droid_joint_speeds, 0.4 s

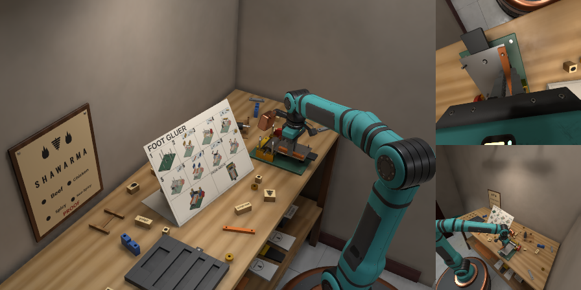R joints 39 -12 118 0 73 -34, 422 -290 73, 0 0 -100, 9 100 0, 12. Base. Camera -43 1081 1110, 41 -70 -58, -86 -51 2

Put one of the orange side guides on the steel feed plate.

[0.00, 0.00, 0.00, 0.00, 0.00, 0.00, 0.80, 0.000, 0.000, 0.000]
